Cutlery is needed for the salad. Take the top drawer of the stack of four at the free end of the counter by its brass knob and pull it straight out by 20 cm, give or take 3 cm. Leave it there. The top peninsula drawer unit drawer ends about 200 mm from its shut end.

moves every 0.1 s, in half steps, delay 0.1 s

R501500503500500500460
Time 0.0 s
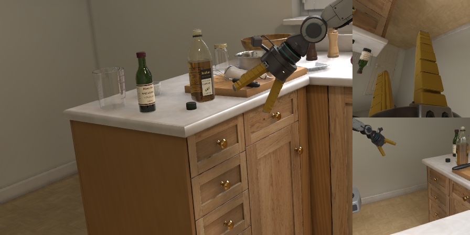C514 R539576597428566520507536407101e641509570

R501506510504498498460
R501514522510494494460
R500526544520488489500
R502538568532482481460
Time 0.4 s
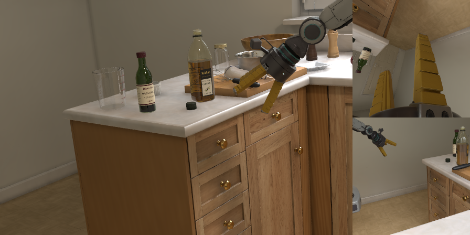C514 R539579600429567521512541409091e640510570

R506548589539476477463
R510552606546472473500
R512556614546468469500
R515556617545466466500
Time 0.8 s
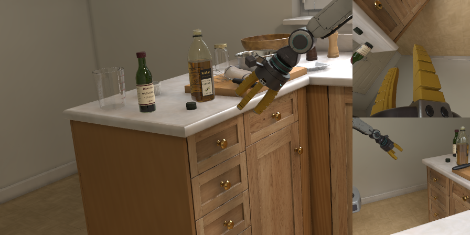C514 R540589619437572530537561430059e631511575

R517556618545464466500
R517556618543462465500
R512560618542460464500
R509562616542458464500
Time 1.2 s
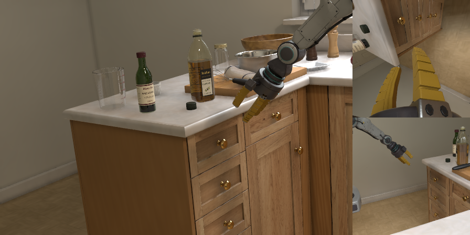C514 R542601643447576538568565466052e619516587

R504566611539454465500
R499570606537452464500
R489572593535452467500
R483570576532454470500
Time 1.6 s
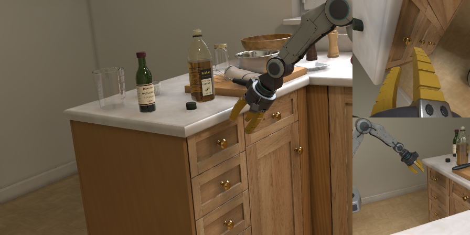C514 R541616665454578543588546510052e609526602

R482556554525462477500
R484538535518474485500
R492520518510486492500
R499508506504494498500
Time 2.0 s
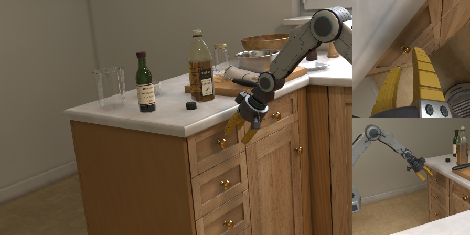C514 R537627675455578544588529539052e601537612

hold
hold
hold
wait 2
R490512508
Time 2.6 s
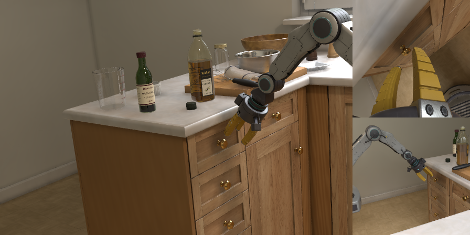C514 R537628676455578544587528540052e601538613

R481526517
R474540522
R470544524
R471542522499500502500
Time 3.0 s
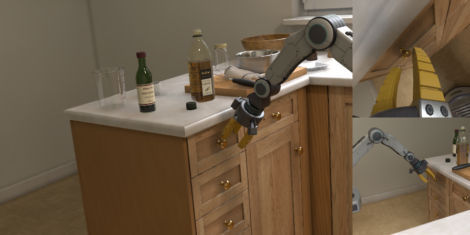C514 R533633678455578544587528540052e597543616

R477534519499500502460
R485524514500500500460
R492514509502500501460
hold
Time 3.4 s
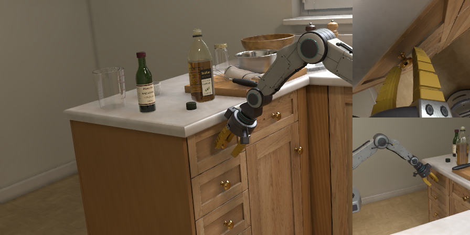C514 R528641683455578543587528540052e593552620

R502500501500500500460
R502498501500500500460
R500500500500500500490
R500500500500500500490
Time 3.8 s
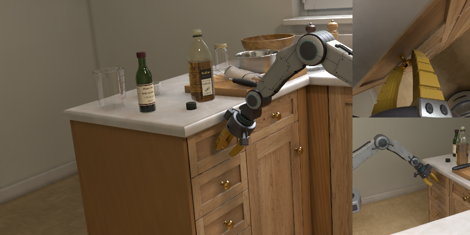C514 R527641683455578544587528540039e593553620

R500500500500500500490
hold
hold
hold
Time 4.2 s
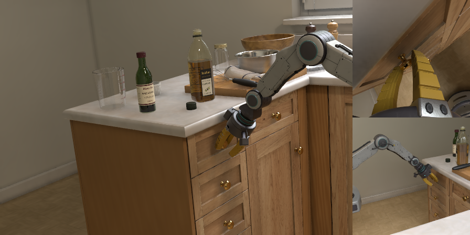C514 R527641683455578544587528540039e593553620

hold
R508500493
R519500483
R537500468498500499500
R553500452497500498500
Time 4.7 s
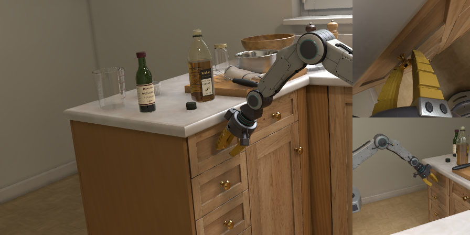C514 R529641682455577544587528540039e594550619

R568498440497502498500
R572498436497500498500
R572498436496500495500
R572498436
